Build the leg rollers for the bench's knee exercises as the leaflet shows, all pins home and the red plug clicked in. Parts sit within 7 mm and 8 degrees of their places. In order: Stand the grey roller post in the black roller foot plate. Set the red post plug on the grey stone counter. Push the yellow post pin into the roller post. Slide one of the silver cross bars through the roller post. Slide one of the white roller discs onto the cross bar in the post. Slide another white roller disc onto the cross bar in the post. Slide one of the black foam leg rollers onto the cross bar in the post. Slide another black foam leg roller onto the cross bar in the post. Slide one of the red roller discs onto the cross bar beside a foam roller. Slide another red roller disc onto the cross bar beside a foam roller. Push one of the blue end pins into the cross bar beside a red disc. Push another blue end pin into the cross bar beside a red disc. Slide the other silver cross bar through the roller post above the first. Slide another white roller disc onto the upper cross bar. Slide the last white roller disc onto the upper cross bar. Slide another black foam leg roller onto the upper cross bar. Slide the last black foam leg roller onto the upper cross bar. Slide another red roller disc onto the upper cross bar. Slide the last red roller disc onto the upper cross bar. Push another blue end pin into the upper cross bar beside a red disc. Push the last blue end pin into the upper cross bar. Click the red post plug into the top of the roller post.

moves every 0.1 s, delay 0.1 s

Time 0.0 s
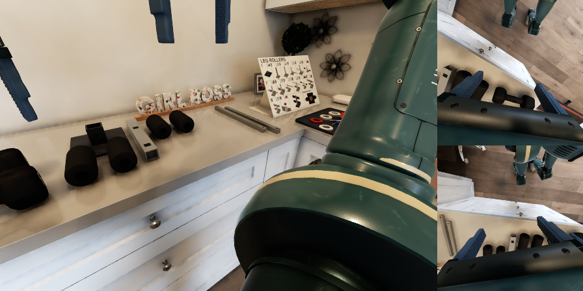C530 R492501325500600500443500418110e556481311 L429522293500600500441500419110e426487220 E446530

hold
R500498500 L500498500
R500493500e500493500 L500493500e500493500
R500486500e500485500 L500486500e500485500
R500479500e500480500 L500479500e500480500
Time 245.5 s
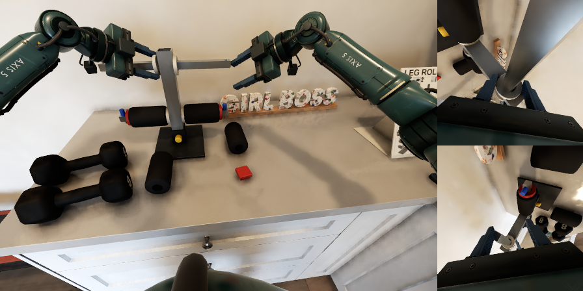C540 R509546385426556537510564424066e592544309 L455540387561547563492424565053e395542288 E493540

L502501500
hold
hold
hold
L500500500500500500500
hold
hold
hold
L500500500
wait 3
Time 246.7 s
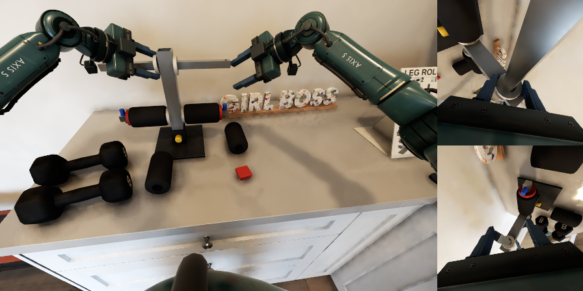C540 R509546385426556537510564424066e592544309 L455540387561548563492424564053e395542288 E493540

L500500500500500500513
hold
hold
hold
R502500500 L499499499
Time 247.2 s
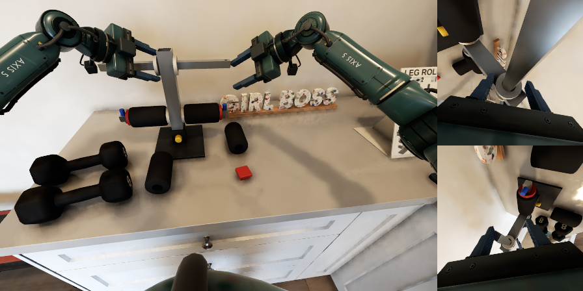C540 R509546385426556537510564424066e592544309 L455540387561548563492424564066e395542288 E493540

R511503501501498498500 L494494492
R521508501503496494516 L487489484
R522517498507491486500 L483486479
R516527495510485479500 L483488477500502502518
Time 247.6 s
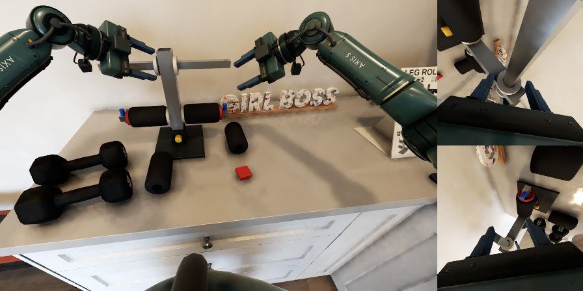C540 R514547385427558536515565426067e593544308 L452538384561548564492424564066e392542285 E493540

R510532492512482475500 L492504471500509510500
R508534490512482473500 L503522464499516520500
R505533487512482473500 L511537460499520528500
R501533485513482474500 L511544461499522532500
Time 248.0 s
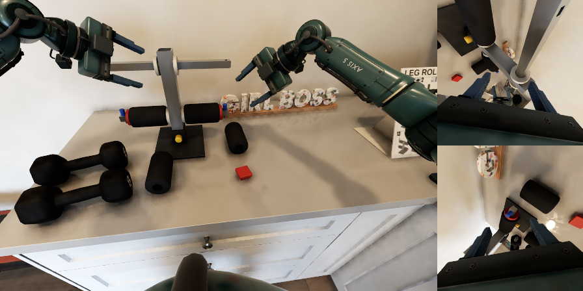C540 R519560382442575532553565445082e594543308 L449539372560557556511424564084e386541280 E493540

R498533486513482474500 L509550463498524533500
R497532490512483474500 L507551467498524533500
R495530496512482473500 L507554470498525534500
R494528503512482474500 L505554472499524533500
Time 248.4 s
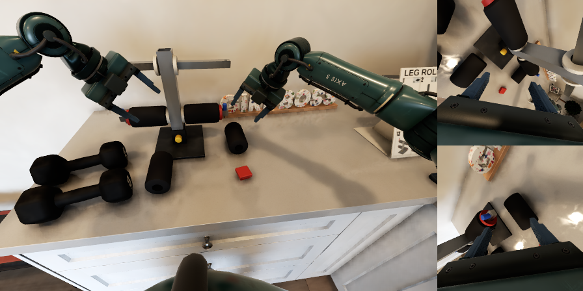C540 R518575377468587536588542478082e591543309 L453562354539585536570448549084e387540281 E493540

R493524510512483475500 L504551474499523532500
R493521514511484477500 L503548476498522531500
R495515514509487482500 L503539481499518525500
R497511511507491487500 L502528486499513518500
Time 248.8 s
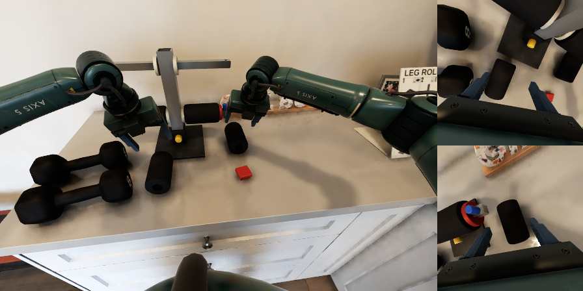C540 R516585380487588545599513504082e584542312 L455581345510596527596483524084e391540284 E493540

R498505506504496493500 L501514492499507509500
hold
R500500500500500500500 L500500500500500500500
hold
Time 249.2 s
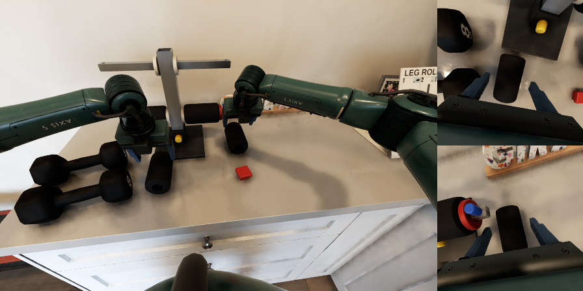C540 R515588383494586550599500512082e580542314 L455589341497597526599500512084e393541287 E493540

R500502500 L500502500
R499512501 L500512501e500501500
R499523501500499500500 L500522501500499500500
R499529501 L500527501
R500527501 L500528500
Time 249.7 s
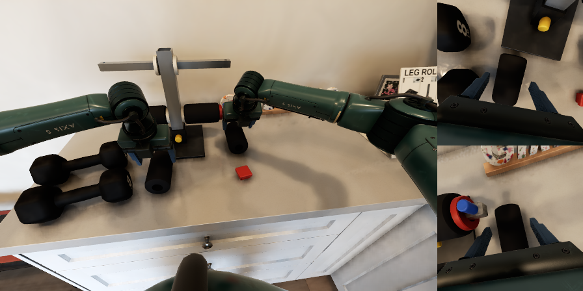C540 R514594383493587550599500513082e580546314 L455595341497597526599500513084e394543287 E493540

R500526500 L500526500
R500522500 L500522500
R500517500 L500517500
R500513499e499502500 L500512500
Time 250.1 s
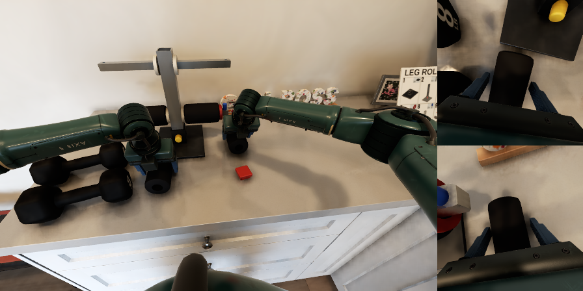C540 R514603384493587550599500513082e580550313 L455604341497597526599500513084e394547287 E493540

L500506500
R500501500
hold
R500500500500500500460 L500500500500500500460
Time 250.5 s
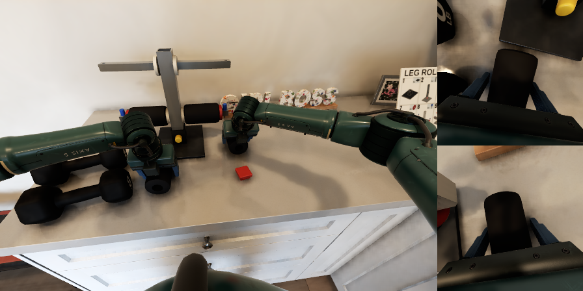C540 R514607383493587550599500513082e579551313 L455608341497597526599500513084e394549287 E493540

R500500500500500500460 L500500500500500500460
R500500500500500500460 L500500500500500500460
R500500500499500500460 L500500500500500500460
R500500500499500500490 L500500500500500500490
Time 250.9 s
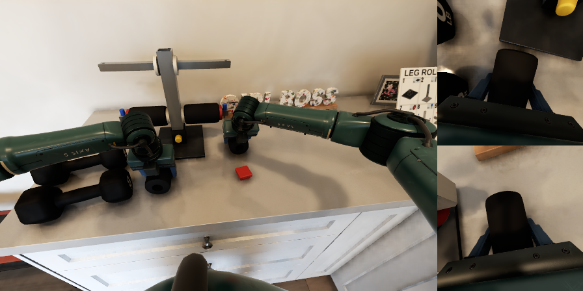C540 R514607383493586550599500513069e579551313 L455608341497597526599500513070e394549286 E493540

R500500500500500500490 L500500500500500500490
R500500500500500500490 L500500500500500500490
hold
hold
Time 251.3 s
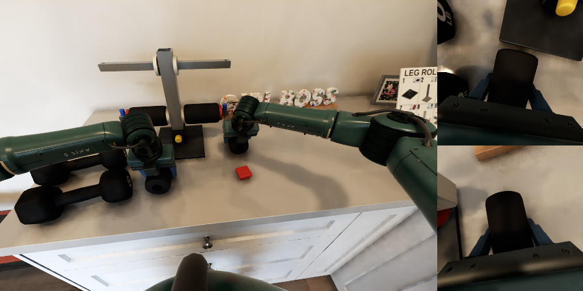C540 R514607383493587549599500513069e579551313 L455608341497597526599500513069e394549286 E493540

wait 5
R499500500
hold
hold
hold
R501489500 L500485500
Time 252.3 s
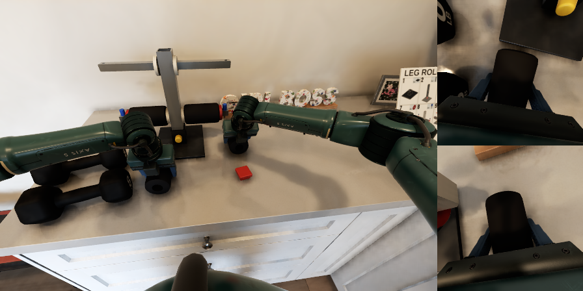C540 R514607383493587549599500513069e579551313 L455608341497597526599500513069e394549286 E493540

R503478499500498499500 L498470501500501501500
R510471494501491498500 L493459504502504502500
R518472488501483496500 L486456507502507503500
R523473487501476494500 L477453512503511504500
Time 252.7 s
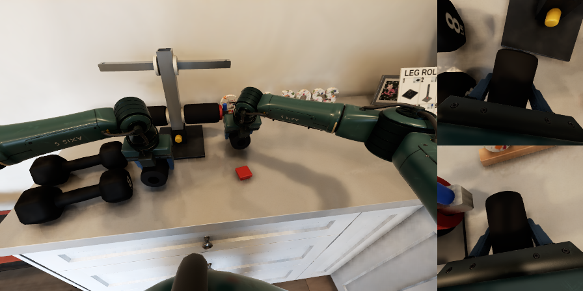C540 R516599382492587549598499519069e582547313 L454597342496596527599501510069e393544286 E493540

R523472489503471493500 L470451517504514506500
R516471496504470493500 L465454518506517507500
R509468505506470494500 L461456520507521508500
R502465512508469494500 L457461521508525510500
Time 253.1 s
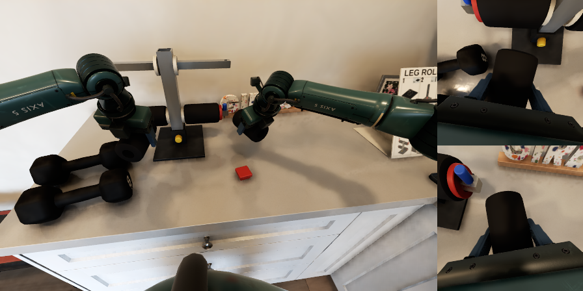C540 R525587378481585548583488554069e595542307 L442577348494594533599509491069e388536282 E493540

R498463516510470494500 L455465522509527511500
R499461518511471494500 L453468522510530512500
R500459518513471494500 L451470522510532513500
R502458517515472494500 L451473523510533514500
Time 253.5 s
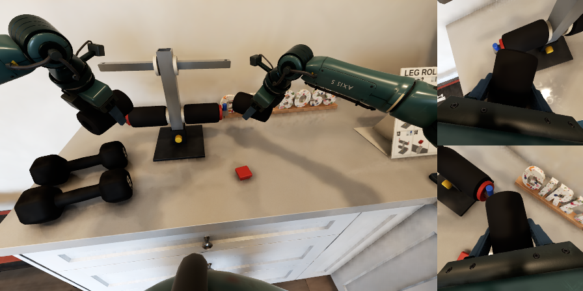C540 R525570385465580548547470583069e597537306 L421561358497587548583529452069e380532271 E493540

R503457516517472495500 L451474524511534514500
R504459515517474495500 L453476525511534514500
R505460514516476495500 L457477527511535515500
R501466510514480496500 L472484527511531514500e504497506
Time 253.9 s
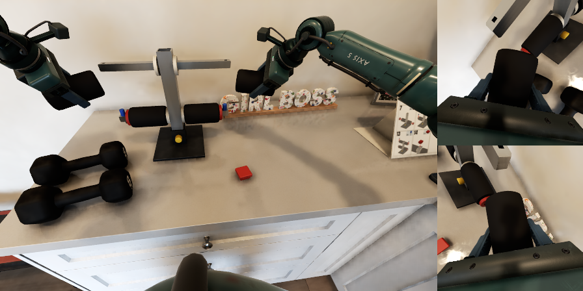C540 R526554391453572550515450585069e596535306 L403551367506580559550549428069e377532267 E493540

R497473507511484497500 L488490527509526512500
R491484504507490498500 L504494521506518508500
R488492502503495499500 L514498512503510504500
R491497500502498500500 L511499505
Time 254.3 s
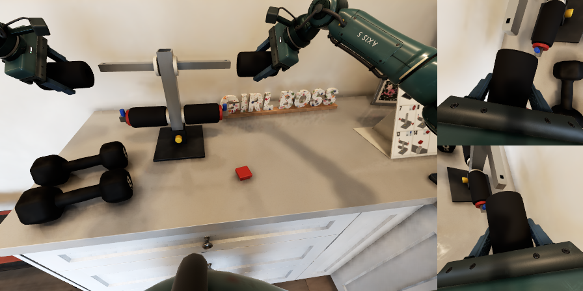C540 R525543394444567550493437577069e593533308 L396546378517575564512563423069e380531272 E493540

hold
R500500499500500500500
L501500500
hold
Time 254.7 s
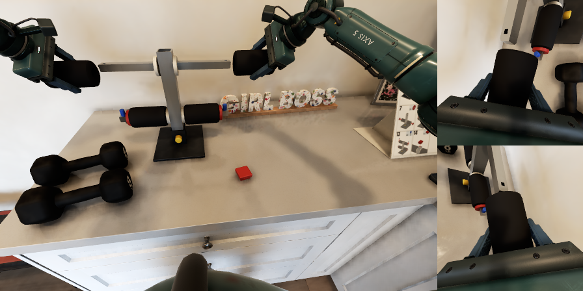C540 R523542394443566550492436576069e592532308 L399546379518574565509564424069e381531273 E493540

hold
R499500500 L503500500
R497500499 L505501501500501500500
R497500499 L506502502500501499500
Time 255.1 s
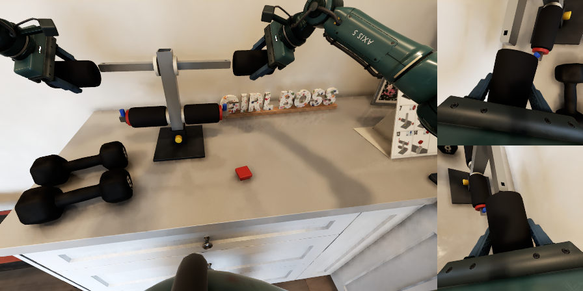C540 R522542394443566549492436576069e592532308 L400546379518574565509564424069e381531273 E493540

R497500499 L505501502500501499500
R496499499 L505501501500501499500
R495500499 L504500501
R495500499
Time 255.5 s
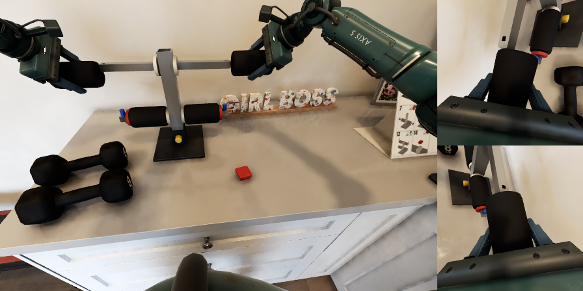C540 R521542394443566549492436576069e591532308 L402547380520574564509564424069e382532274 E493540

R495500499
R494500499
R494499499
R494499499500501500500
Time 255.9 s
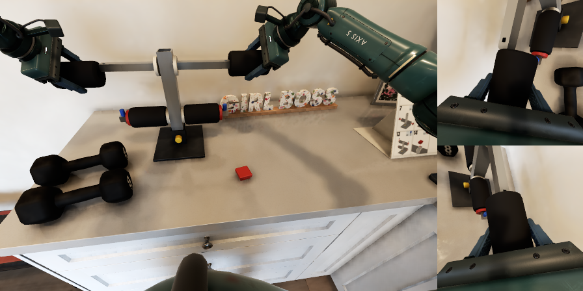C540 R518542394443566549491436576069e590532309 L402547380521574564509564424069e382532274 E493540

R496500499
hold
R500500500
hold
hold
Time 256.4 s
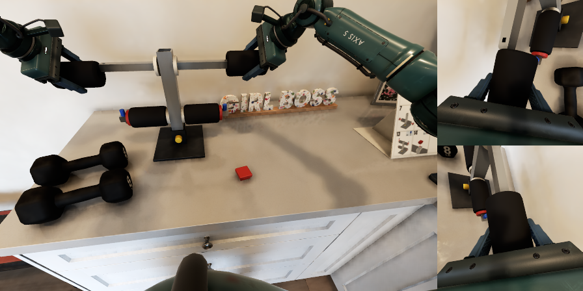C540 R517542393444566550492436576069e590532309 L402547380521574564509564424069e382532274 E493540

R496500500
R489500500500499500500 L500500499
R480500499 L500500498501500499500
R472499499500499500500 L501501498501499499500
R465499498 L500501497
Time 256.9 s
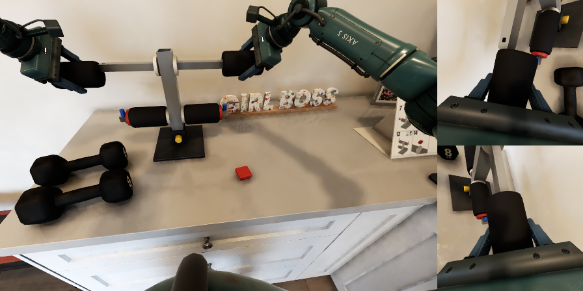C540 R513542393443566549491436576069e587532310 L402547380521573565509564424069e381532274 E493540

R459499497501499500500 L500500497500499500500
R456499496e474492507 L500500498
R456499495
R463499495
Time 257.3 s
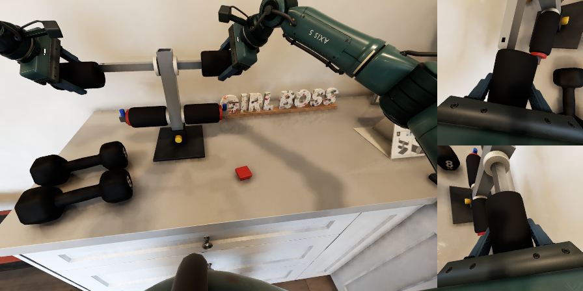C540 R496542392443566549490436576069e577529314 L403547379520573565510565424069e381532273 E493540

R472500496
R481499497
R487499498
R492499499
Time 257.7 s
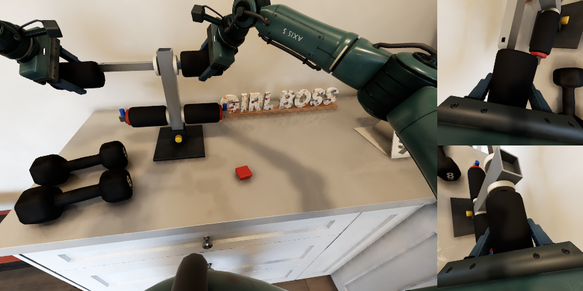C540 R483542390443566549490436576069e568527315 L402547379520573565510565424069e381532273 E493540

R496499499500499501515
hold
R500500500
hold
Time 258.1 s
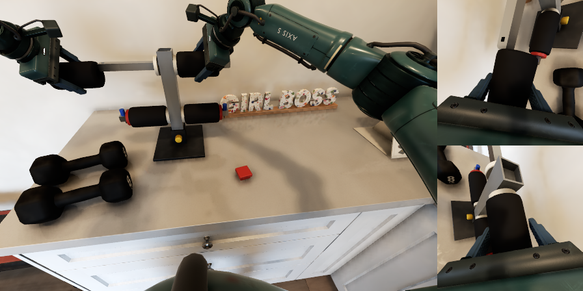C540 R481541390442566548490436576081e567527316 L403547379520573565510565424069e381532273 E493540

hold
R510501501 L499499500
R525501503 L496499500
R542500505 L495497502
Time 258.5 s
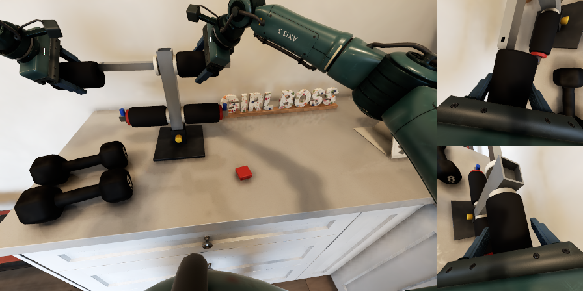C540 R482542390442566548490436576084e568527316 L402547379520573565510565424069e381532273 E493540

R553500506 L496496504
R555505502 L497495505
R549511493 L497494506
R533516484 L498494506
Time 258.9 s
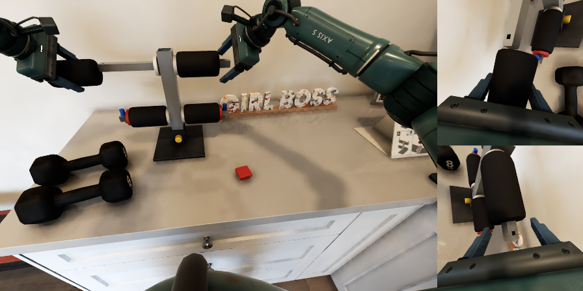C540 R502542392442565549491435576084e582530312 L401545380520573565510565424069e382531274 E493540

R516518480 L498495505
R504514484 L498497503
R500507492
hold
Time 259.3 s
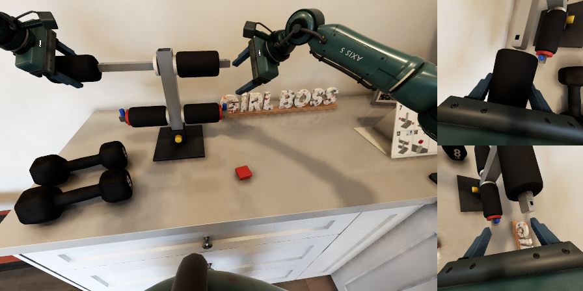C540 R511549385442565549491435576084e594535307 L400543382520573565510565424069e384530276 E493540

R500500500
hold
R498499500 L501499500
R496500500499500500500 L503498501
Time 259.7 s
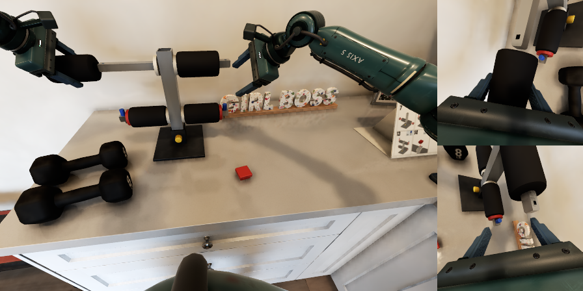C540 R511549385442566549490435576084e594535307 L400543382520573565510565424069e384530276 E493540

R495501500 L505498501500500501500
R496501500 L505498501
R498500500500501500500 L505499500
L504499500
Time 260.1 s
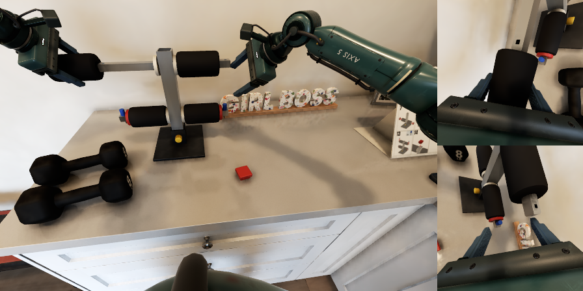C540 R510549385442566548491436576084e593535308 L402543383520573565510565424069e384530277 E493540

L504500501
L505500501
L505500500
L505500500
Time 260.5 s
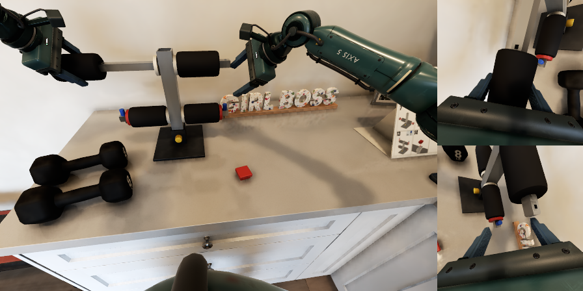C540 R510549385443566548491436576084e593535308 L404543383519573565510565424069e385530277 E493540

L504500501
L503500501
hold
hold
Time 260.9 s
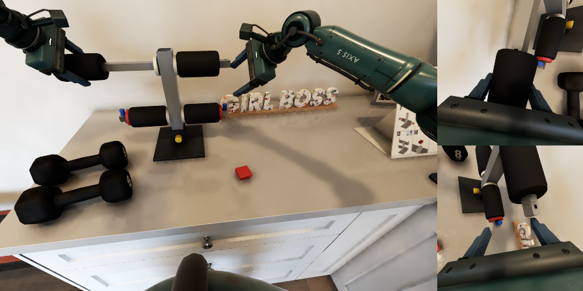C540 R510549385443566548491436576084e593535308 L405543383519573565510565424069e385530278 E493540

L502499499
R500500499 L508500500
R500500499501499500500 L514500501
L523501502
R500499500 L531501503
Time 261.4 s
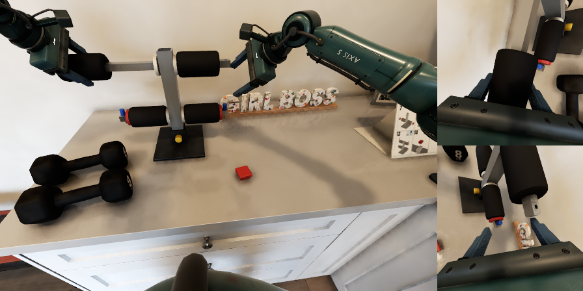C540 R510549385442566549491436576084e593535308 L408543383520573565510565424069e386530278 E493540

L538501505499499499500
L542500506
L544500506500500500500
L543500506
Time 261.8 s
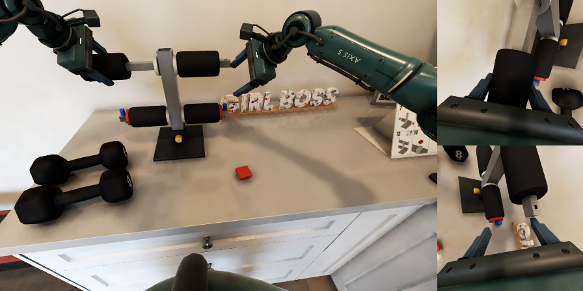C540 R510549385442566548490435576084e593535308 L423543385519574565511564424069e390529283 E493540

L536500505
L525500503
L516500502
L510500502
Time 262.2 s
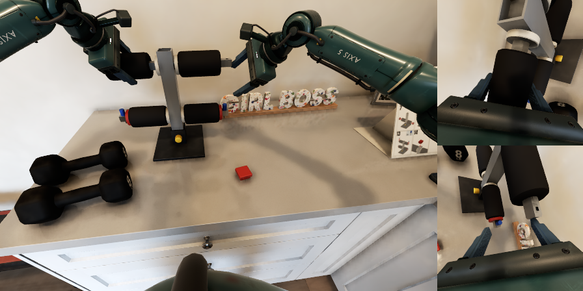C540 R510549385442566549490436576084e593535308 L439543387519573565510564424069e397527288 E493540

L506500501
L503500501
hold
hold
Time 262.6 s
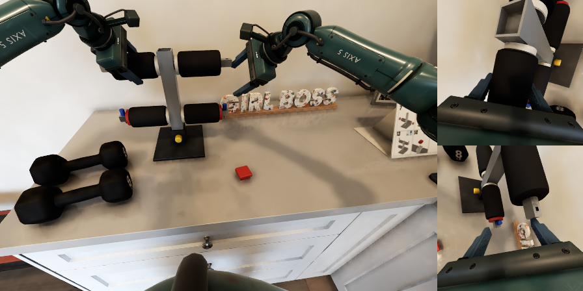C540 R510549385442566549490436576084e593535308 L441543388519573565510564424069e398527288 E493540

L500500500500500500515
hold
hold
hold
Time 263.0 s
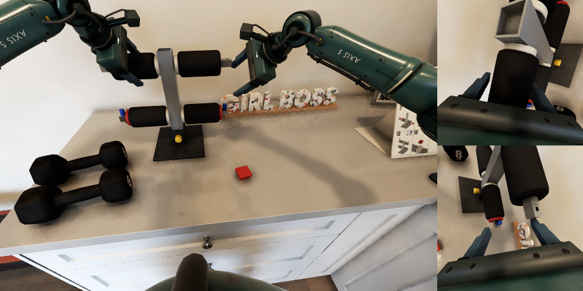C540 R510549384442566548490436576084e593535308 L441543388520574565510564424084e398527288 E493540

R502500500 L499499499
R509500501499500499500 L497491492
R518503501498501499478 L495481483e489489489
R526509498494504501500 L495475477
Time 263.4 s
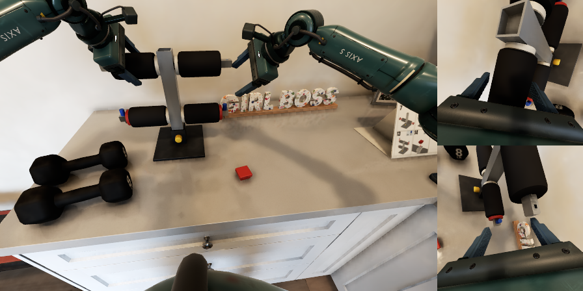C541 R512549385443567548490436576084e594535307 L440541385520573565510564424084e397526287 E493540

R530517495490507503500 L497477475500500500478
R532524493487508503500 L507486468
R533527492485509503500 L518498459498499498500
R534526491484510504500 L526515456495496494500
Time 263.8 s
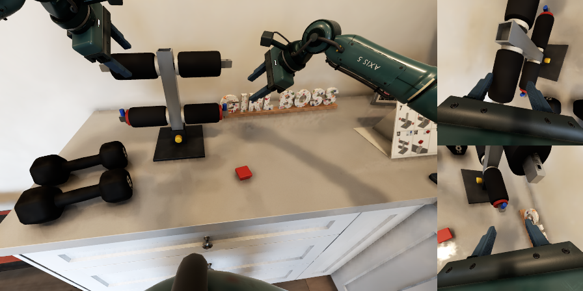C540 R526558382445572542502451587062e602538302 L443533370520574565511564424062e389522280 E493540

R534526491484510504500 L528532458490492490500
R533527491485510503500 L528547463486489486500
R532526491485510503500 L527553469484488483500
R532525491485509503500e512503489 L525556473483487481500
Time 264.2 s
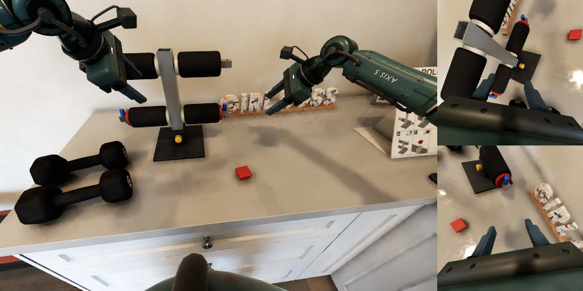C540 R539568379447577534516469594062e607541299 L453547356524579557530550419062e386526278 E493540

R532525491485509503500 L524558475483487481500e496522499
R529522492486509503500 L524556477483487482500
R526520492487508503500 L523554478484487482500
R520515494491506503500 L518543482487489485500
